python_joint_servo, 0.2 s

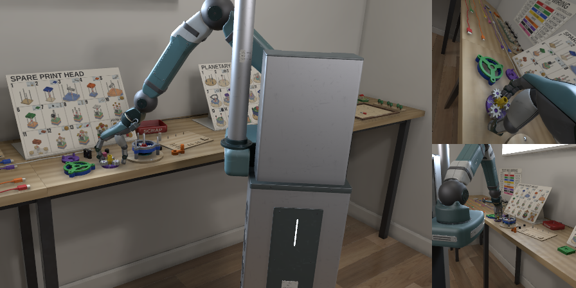R joints -80 40 108 -5 0, 143 575 22, 0 0 -100, 17 98 0, 61, tips 15 9 124, 23 85 125, 7 85 125. Torso joints 610. Base. Camera -1191 221 558, 94 1 -33, 2 -100 4
arm.servo_j([-1.401, 0.695, 1.882, -0.081, 0.004])
arm.gripper.move(0.061)
arm.move_thumb(0.015, 0.009, 0.124)
arm.move_index(0.023, 0.085, 0.125)
arm.move_middle(0.007, 0.085, 0.125)
torso.move(0.610)
base.move(0.000, 0.000, 0.000)

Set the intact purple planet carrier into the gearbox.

arm.servo_j([-1.400, 0.682, 1.884, -0.070, 0.004])
arm.gripper.move(0.065)
arm.move_thumb(0.015, 0.005, 0.124)
arm.move_index(0.023, 0.089, 0.125)
arm.move_middle(0.007, 0.088, 0.125)
